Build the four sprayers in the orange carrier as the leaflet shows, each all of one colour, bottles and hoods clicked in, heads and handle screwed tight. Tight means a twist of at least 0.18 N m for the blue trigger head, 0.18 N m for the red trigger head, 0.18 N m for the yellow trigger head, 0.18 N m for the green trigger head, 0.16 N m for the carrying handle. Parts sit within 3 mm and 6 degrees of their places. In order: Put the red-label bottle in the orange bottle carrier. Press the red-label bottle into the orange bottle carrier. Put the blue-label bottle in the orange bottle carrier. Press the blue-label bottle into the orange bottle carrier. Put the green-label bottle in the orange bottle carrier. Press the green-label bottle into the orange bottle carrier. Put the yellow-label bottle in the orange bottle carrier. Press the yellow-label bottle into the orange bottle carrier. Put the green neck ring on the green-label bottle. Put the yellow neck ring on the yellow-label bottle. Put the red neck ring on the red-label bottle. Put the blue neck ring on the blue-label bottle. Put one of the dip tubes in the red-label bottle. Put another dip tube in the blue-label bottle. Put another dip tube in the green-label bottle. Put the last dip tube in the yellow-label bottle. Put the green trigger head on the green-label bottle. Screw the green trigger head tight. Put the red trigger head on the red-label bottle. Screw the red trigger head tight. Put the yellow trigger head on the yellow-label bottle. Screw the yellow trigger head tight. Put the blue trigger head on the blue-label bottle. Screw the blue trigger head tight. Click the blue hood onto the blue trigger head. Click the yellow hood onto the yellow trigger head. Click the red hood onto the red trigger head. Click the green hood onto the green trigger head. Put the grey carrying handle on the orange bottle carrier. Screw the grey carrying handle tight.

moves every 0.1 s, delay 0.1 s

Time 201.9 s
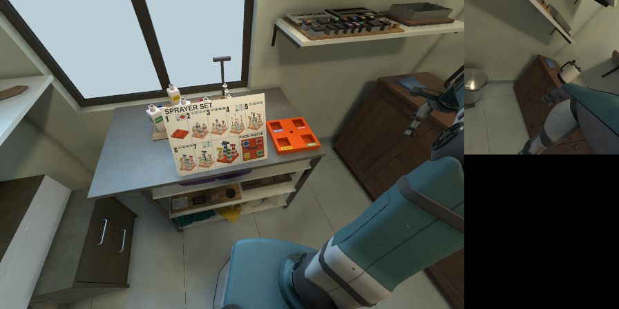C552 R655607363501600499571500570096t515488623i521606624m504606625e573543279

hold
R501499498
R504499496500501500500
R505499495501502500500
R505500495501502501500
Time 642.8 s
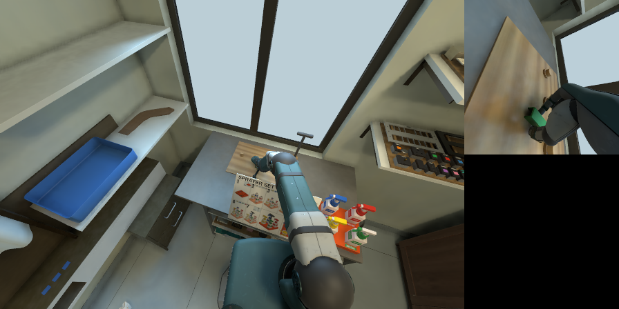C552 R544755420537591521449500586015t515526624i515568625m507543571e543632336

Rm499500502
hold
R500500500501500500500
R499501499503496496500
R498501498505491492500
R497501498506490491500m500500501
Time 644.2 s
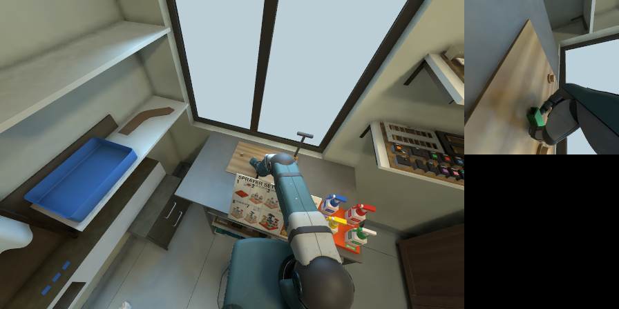C552 R543755420544582536437500577012t515528624i515566625m506543574e542633336

Ri500495500
Rt500499501i500499500
Rt501505499i501494498m500500499
Rt501513496i502487495m500500497
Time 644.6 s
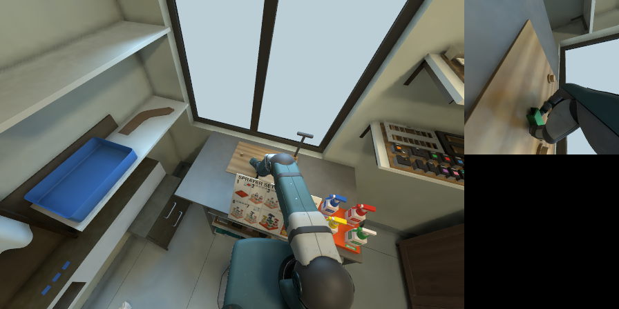C552 R543755420544582536437500578010t515528624i515563626m506543574e542633336

Rt502518494i503484494
Rm500500497
Rt502518495i503484495m500500497
Rt502517495i502484494m500500497
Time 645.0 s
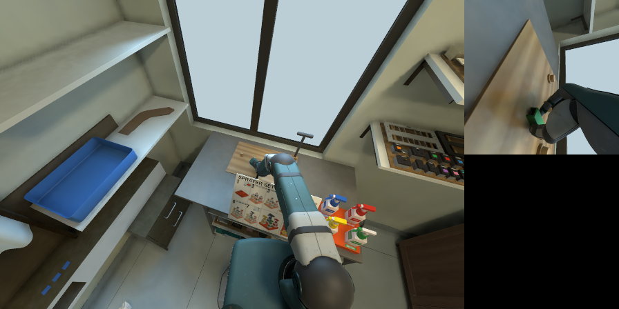C552 R543755420544582536437500578007t515530624i516561625m506543571e542633336

Rm500500497
R500498500
R500489500m500500497
R500481500
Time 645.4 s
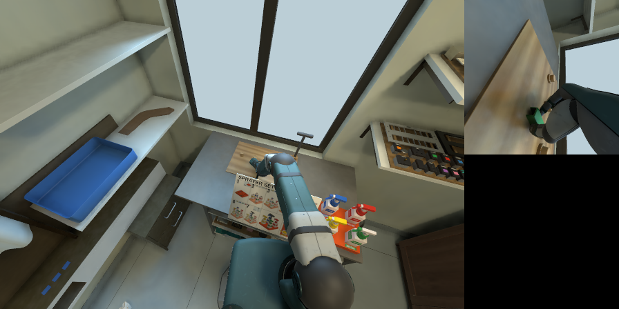C552 R543754420544582536437500578007t515531624i516561625m506543568e542633336

R500479500m500500497
R501482500
R501479500
R502472500m500501499
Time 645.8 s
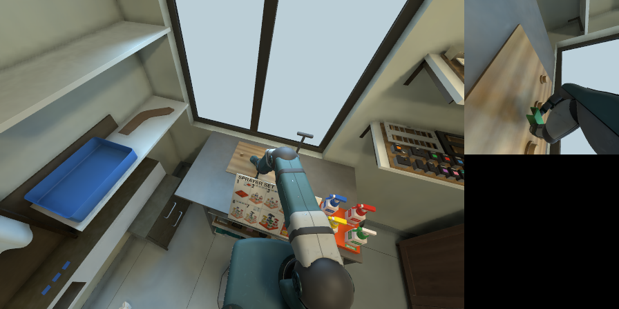C552 R543747420544582536437500577007t515531624i516561625m506543564e542624337

R502460500
R503452500500501500500
R504451500
R504458500
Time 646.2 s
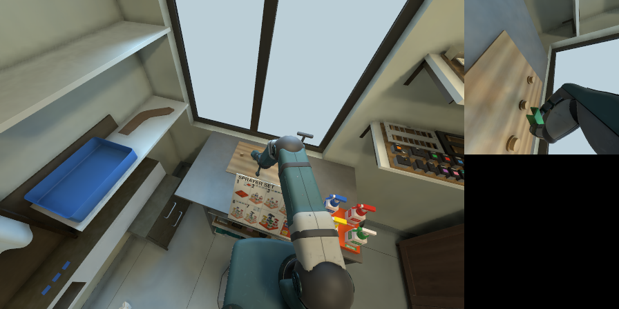C552 R543731420544582536437500578008t515531624i516561625m506544563e542609337

R504471500
R504481501500501500500
R504480501
R504473501
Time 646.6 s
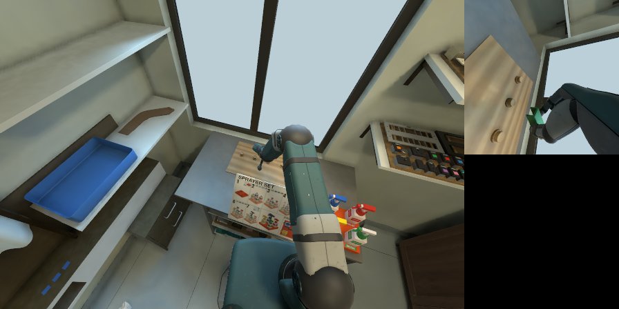C552 R545718420545582536438500578008t515531624i516561625m506544563e543597334

R504463500499501500500
R504457500
R503463500
R502476500
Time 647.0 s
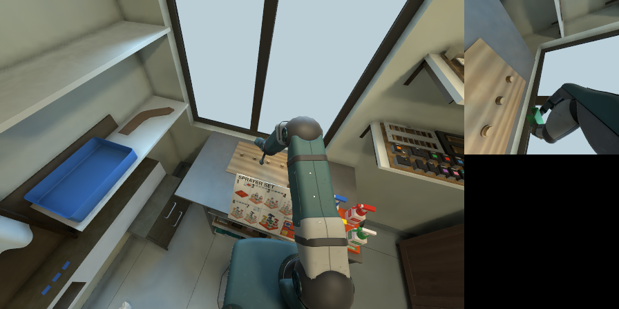C552 R546703420545582535438500579008t515531624i516561625m506544563e544585330

R502489500
R501496500
hold
hold
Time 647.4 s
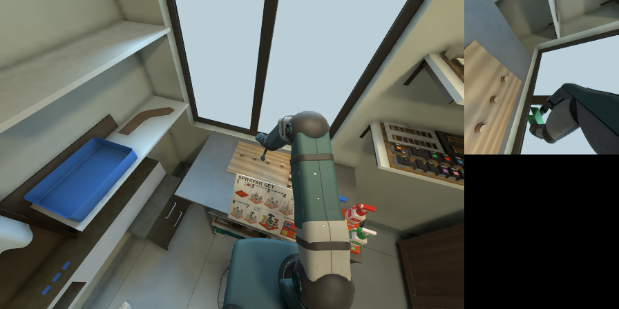C552 R547697420545582535439500579008t515531624i516561625m506544563e544580328

B499500501
B491500501
B475500500
B460500499
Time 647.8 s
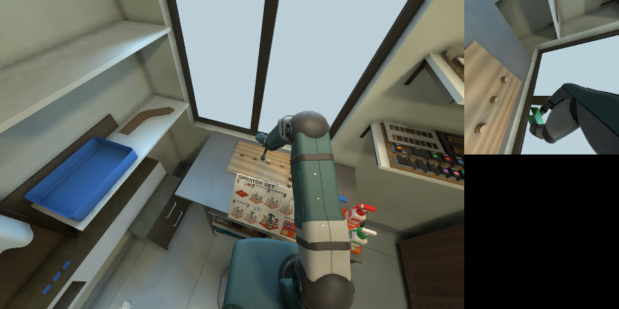C553 R546697419545583534439501579008t515531624i516561625m506544563e544580327

R500497496501500500500 B451500499
R500498498 B450500499
B456500499
B470500499
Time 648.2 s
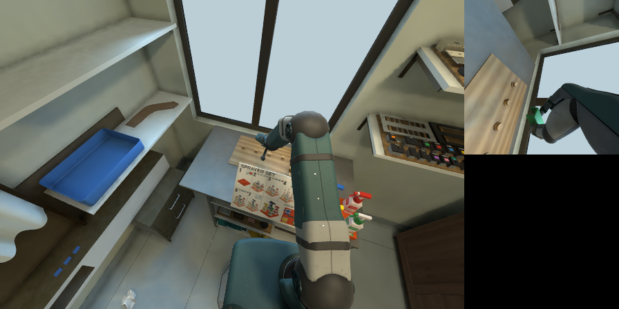C552 R547696420545582535439500579008t515531624i516561625m506544563e544580329

hold
hold
hold
hold
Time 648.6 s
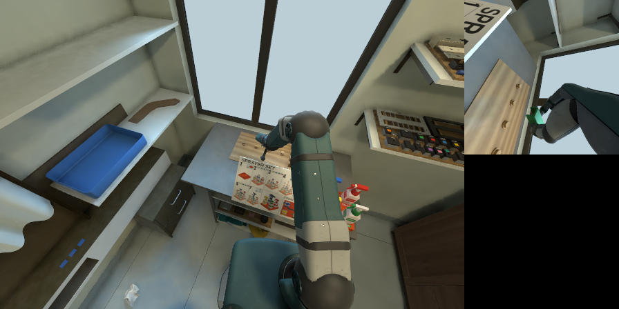C552 R547696420545582535439500579008t515531624i516561625m506544563e544580328

hold
hold
hold
hold
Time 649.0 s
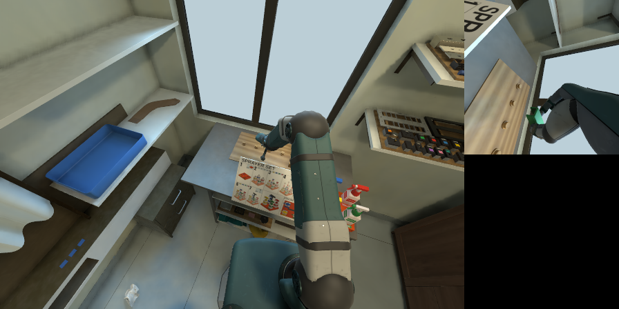C552 R547696420545582535439500579008t515531624i516561625m506544563e544580328

hold
hold
hold
R502500499
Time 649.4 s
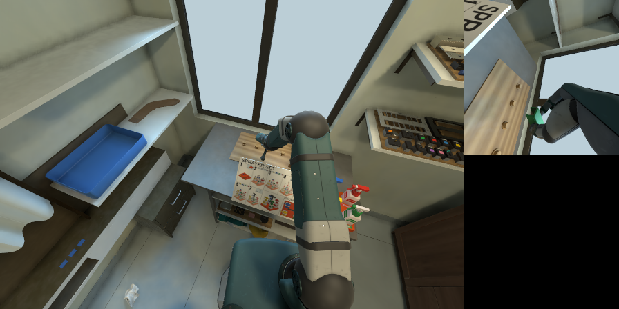C552 R547697420545582535439500579008t515531624i516561625m506544563e544580328

R510497492500502500500t503517494m500501499
R520495483500504500500
R531492474500505500500
R538491468500507500500
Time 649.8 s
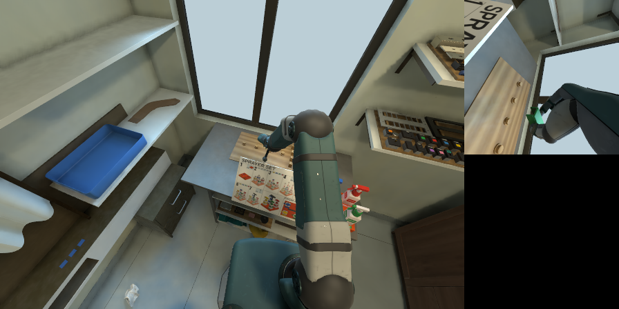C552 R551696416546582534441500581008t516531624i516561625m506545563e546578327

R543490466500508500500
R545491465500509500500
R545491465500509500500
R545492464499510500500
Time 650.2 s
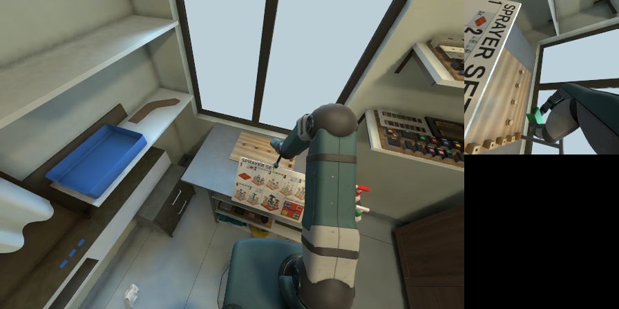C552 R567692402549582529450500587008t516531624i516561625m506545562e553570321

R546493464499510500500
R547495464499510499500
R546496464500511499500
R544496466500511500500
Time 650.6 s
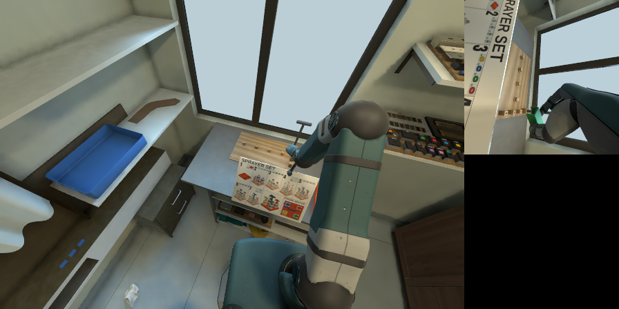C552 R585689387553582521463500593008t516531624i516561625m506545562e562563314

R537498471499509500500
R529499478499507499500
R521500485500505499500
R516500488500504500500
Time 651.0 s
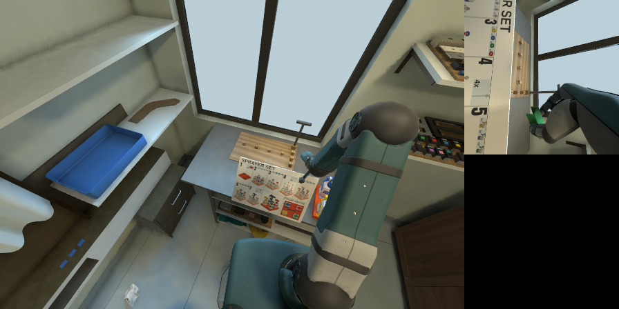C552 R600688375555583514475500597008t516531624i516561625m506545562e569561310

R521501484500505500500
R529501477500508500500
R538503470500510500500
R543504466500512500500
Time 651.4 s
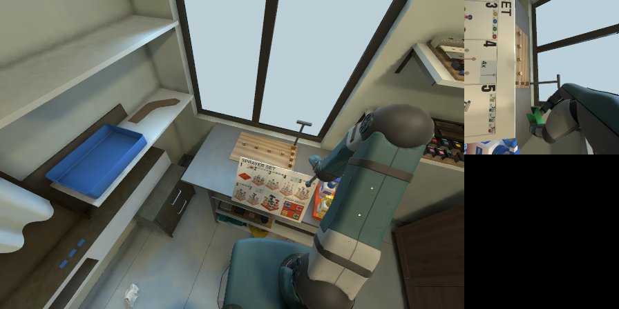C552 R609688368556582510483500599008t516531624i516561625m506545562e573560307

R545507464499512500500
R545508464499512499500
R545510464500512499500
R545512464500513500500
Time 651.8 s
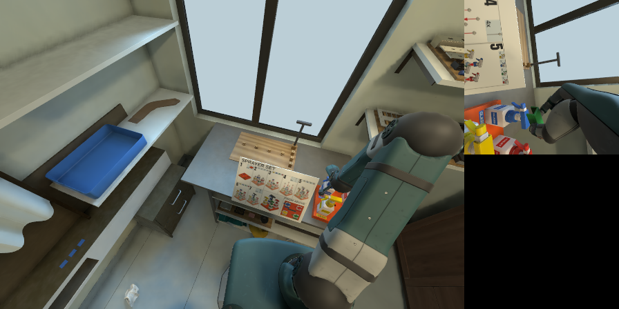C552 R626691353557583500500500600008t516531624i516561625m506545562e583561302

R545514463500513500500t501517495
R544514464500512499500
R543515465500512499500
R540515467500511500500
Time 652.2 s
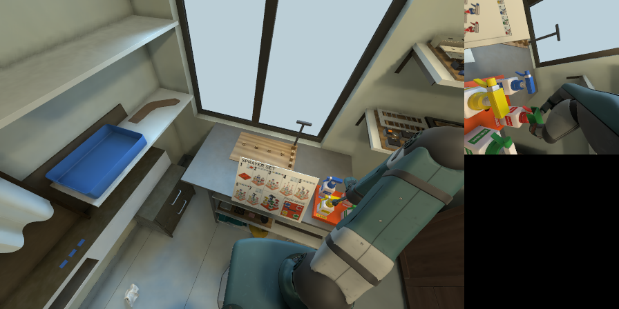C552 R644696339556583490518500598008t516531624i516561625m506545562e594566298

R530515474499508500500
R520514483499505499500
R510509492
R503503497
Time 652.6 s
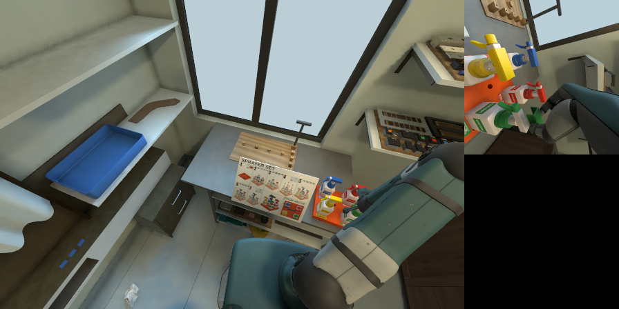C552 R657703328554582483530500596008t516531624i516561625m506545562e603572294

hold
hold
R502504499502503501500
R503508499504504501500
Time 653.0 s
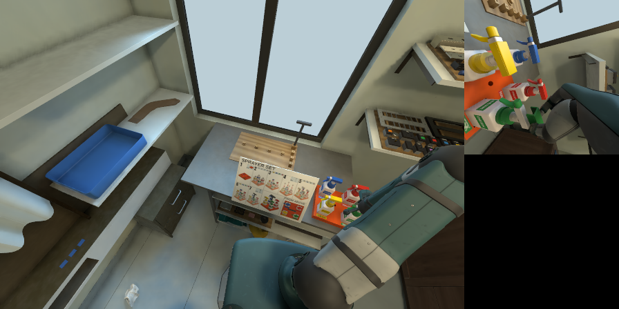C552 R658703327554582483530500595008t516531624i516561625m506545562e604573294

R502509499503503500500
R501509499
R499510500
R498509501
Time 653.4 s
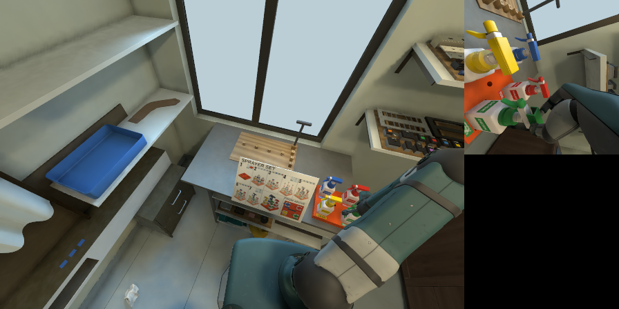C552 R659707327553583484534497594008t516531624i516561625m506545562e606577294

R498506501
R499502500
hold
hold
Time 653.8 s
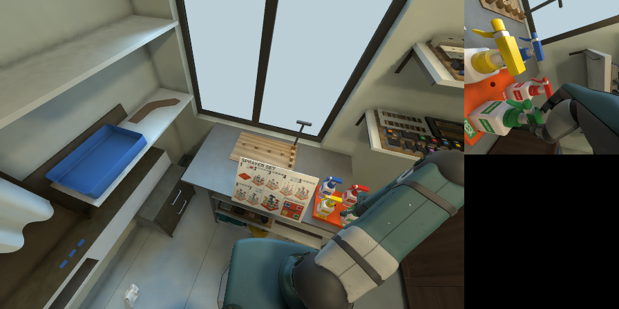C552 R658710327553583484534497594008t516531624i516561625m506545562e607579295

R500504500t501521492i503480492
R500509500t502532486i505469485m500499501
R500511500t503534484i506466483
R501513500500500501500t505534484i507466482
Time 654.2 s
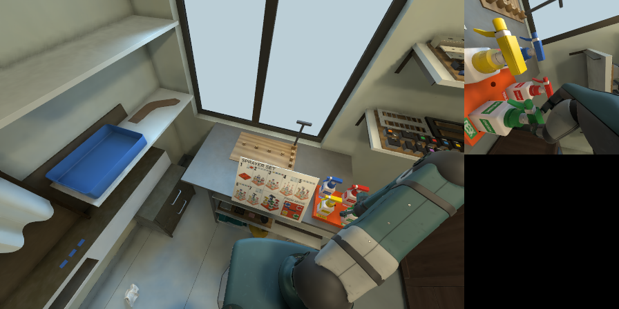C552 R658711327553583484534496594007t515532623i516561625m506545563e607580296

R501513500i507465481m500501500
R500510500
R500506500
R500503500t504526490i505472488
